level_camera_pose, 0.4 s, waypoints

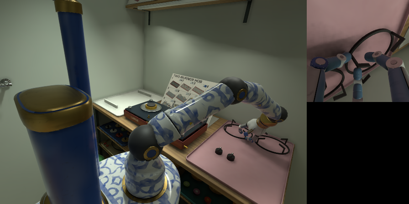R 555 492 755, 0 81 58, -2 -58 81, 30, tips 0 -23 147, 20 12 147, -20 11 147. Base. Camera 527, 2 38 92, 100 -4 0
R639623439500581558498442581030t500500500i500500500m500500500 B500500500

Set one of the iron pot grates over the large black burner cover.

R639623439500581558498442581021i493496500m507497500
